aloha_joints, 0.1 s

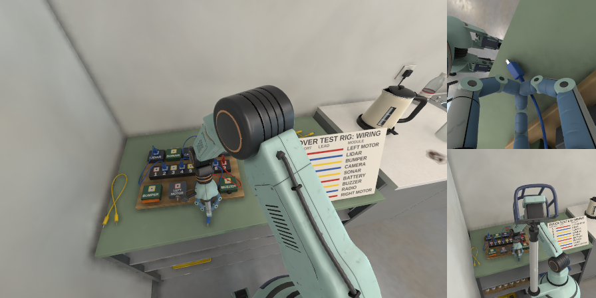R joints -23 41 102 9 56 18, 341 200 875, -44 0 -90, 90 -2 -44, 0, tips 0 -10 129, 4 1 130, -8 4 129. Torso joints 302. Base. Camera 49 195 1554, 67 -12 -73, -18 -98 0
[-0.403, 0.723, 1.783, 0.160, 0.970, 0.310, 0.00, 0.000, -0.010, 0.129, 0.004, 0.001, 0.130, -0.008, 0.004, 0.129, 0.302, 0.000, 0.000, 0.000]

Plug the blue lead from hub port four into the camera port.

[-0.405, 0.672, 1.791, 0.156, 1.015, 0.319, 0.00, 0.000, -0.006, 0.128, -0.004, -0.002, 0.125, -0.001, 0.000, 0.125, 0.302, 0.000, 0.000, 0.000]
